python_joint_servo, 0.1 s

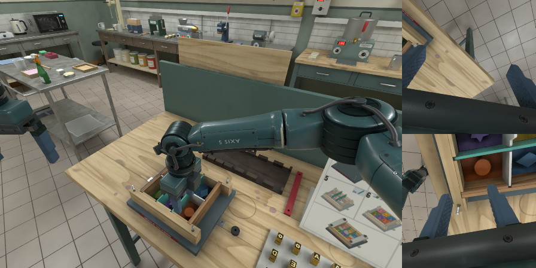R joints 91 4 -106 82 -87 74 18, 443 46 137, 0 0 -100, 86 -50 0, 49. L joints 133 68 -125 104 -74 92 -149, 421 371 316, 1 0 -100, 0 100 0, 110. Torso joints 511. Base. Head 0 36. Camera 116 0 594, 81 0 -59, 0 -100 0
right.servo_j([1.583, 0.073, -1.847, 1.434, -1.520, 1.300, 0.309])
right.gripper.move(0.049)
left.servo_j([2.320, 1.188, -2.176, 1.811, -1.298, 1.602, -2.594])
left.gripper.move(0.110)
torso.move(0.511)
base.move(0.000, 0.000, 0.000)
head.move(-0.002, 0.628)

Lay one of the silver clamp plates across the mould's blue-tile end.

right.servo_j([1.584, 0.077, -1.847, 1.440, -1.521, 1.299, 0.312])
left.servo_j([2.322, 1.188, -2.176, 1.815, -1.298, 1.604, -2.590])
base.move(-0.022, -0.032, 0.018)
